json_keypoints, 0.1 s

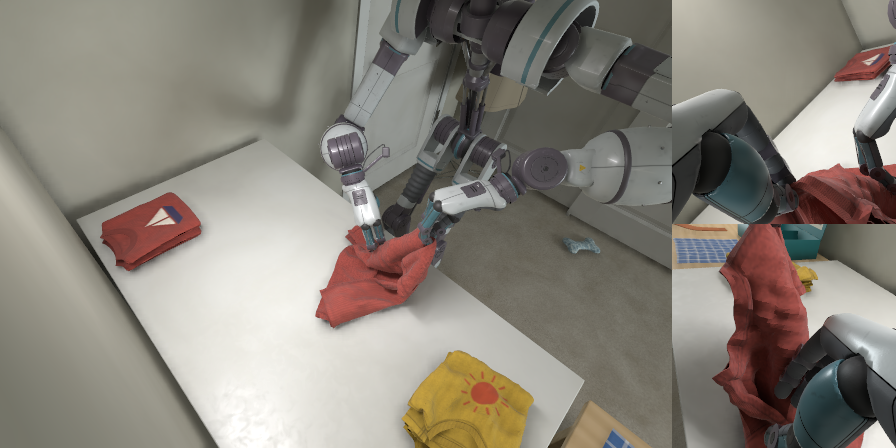R 505 133 91, -29 25 -93, 66 75 0, 30, tips 21 33 153, 29 83 155, 6 83 154. L 527 280 245, 28 -15 -95, -85 43 -31, 0, tips 21 -47 153, 26 -64 155, 6 -61 154. Base. Camera 1062 527 841, -48 -49 -73, -75 66 5
{"right": {"points": [539.2, 103.4, 202.3, 488.2, 114.2, 91.4, 520.9, 151.7, 91.2], "thumb": [21.4, 32.7, 153.0], "index": [29.4, 83.0, 154.5], "middle": [5.7, 82.8, 154.1]}, "left": {"points": [494.3, 297.3, 359.5, 519.0, 284.1, 242.4, 535.9, 275.4, 248.6], "thumb": [21.0, -46.9, 153.4], "index": [25.8, -64.2, 155.0], "middle": [6.0, -60.6, 153.9]}, "base": [0.0, 0.0, 0.000]}

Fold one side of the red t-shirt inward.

{"right": {"points": [535.9, 109.7, 185.4, 482.7, 121.7, 75.6, 515.4, 159.9, 75.4], "thumb": [21.5, 32.3, 153.1], "index": [29.4, 83.2, 154.6], "middle": [5.7, 82.0, 154.1]}, "left": {"points": [493.7, 297.8, 359.0, 518.4, 284.5, 241.9, 535.3, 275.8, 248.2], "thumb": [24.8, -74.1, 142.6], "index": [28.1, -43.3, 146.1], "middle": [6.9, -53.0, 149.4]}, "base": [-0.1, 0.1, 0.000]}
